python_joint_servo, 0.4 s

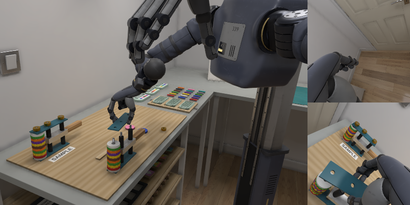R joints 50 24 -75 115 17 -115 104, 466 -81 1036, 3 0 -100, 84 -54 2, 36, tips 16 21 124, 24 71 125, 6 72 125, -10 43 56, -22 42 51. L joints 70 74 -30 107 79 -98 25, 480 415 1362, 0 0 -100, -100 0 0, 96, tips 15 12 123, 21 -106 124, 4 -106 125, -13 -107 122, -28 -104 102. Torso joints 870. Camera 623 767 1423, -29 -89 -35, -96 29 4
right.servo_j([0.875, 0.412, -1.312, 2.011, 0.303, -1.999, 1.810])
right.gripper.move(0.036)
right.move_thumb(0.016, 0.021, 0.124)
right.move_index(0.024, 0.071, 0.125)
right.move_middle(0.006, 0.072, 0.125)
right.move_ring(-0.010, 0.043, 0.056)
right.move_little(-0.022, 0.042, 0.051)
left.servo_j([1.226, 1.298, -0.524, 1.873, 1.374, -1.707, 0.433])
left.gripper.move(0.096)
left.move_thumb(0.015, 0.012, 0.123)
left.move_index(0.021, -0.106, 0.124)
left.move_middle(0.004, -0.106, 0.125)
left.move_ring(-0.013, -0.107, 0.122)
left.move_little(-0.028, -0.104, 0.102)
torso.move(0.870)

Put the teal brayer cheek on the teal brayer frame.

right.servo_j([1.038, 0.389, -1.504, 1.946, 0.497, -2.004, 2.096])
right.gripper.move(0.021)
right.move_thumb(0.016, 0.031, 0.123)
right.move_index(0.023, 0.066, 0.124)
right.move_middle(0.006, 0.066, 0.123)
right.move_ring(-0.010, 0.042, 0.056)
left.servo_j([1.228, 1.296, -0.523, 1.871, 1.374, -1.710, 0.432])
